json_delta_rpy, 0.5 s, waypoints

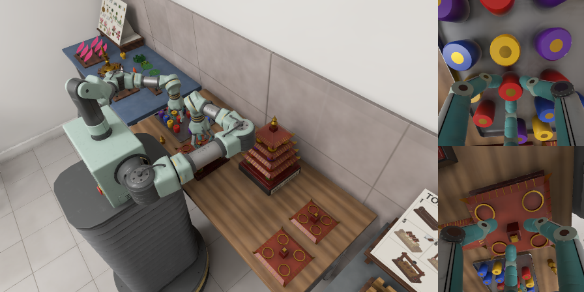R 409 17 150, 2 -1 -100, -70 71 -2, 45, tips 0 -31 146, 26 15 146, -26 15 146. L 483 357 36, 0 0 -100, 93 38 0, 30, tips 0 22 145, 20 -11 146, -20 -11 146. Base. Camera -65 -787 1118, 39 56 -73, 78 -63 -6

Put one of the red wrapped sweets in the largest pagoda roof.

{"right": {"position": {"x": -13.1, "y": -143.6, "z": 0.0}, "rotation": {"roll": -0.1, "pitch": 0.3, "yaw": 0.0}, "thumb": {"thumb_x": 0.0, "thumb_y": -0.1, "thumb_z": 0.0}, "index": {"index_x": 1.1, "index_y": 0.4, "index_z": -0.1}, "middle": {"middle_x": 0.2, "middle_y": -0.5, "middle_z": 0.5}}, "left": {"position": {"x": 0.2, "y": -0.3, "z": 0.4}, "rotation": {"roll": 0.2, "pitch": 0.4, "yaw": 0.5}, "grip": 0.11, "thumb": {"thumb_x": 0.0, "thumb_y": -16.4, "thumb_z": -7.4}, "index": {"index_x": -21.8, "index_y": 11.9, "index_z": -12.3}, "middle": {"middle_x": 21.2, "middle_y": 12.1, "middle_z": -11.5}}}
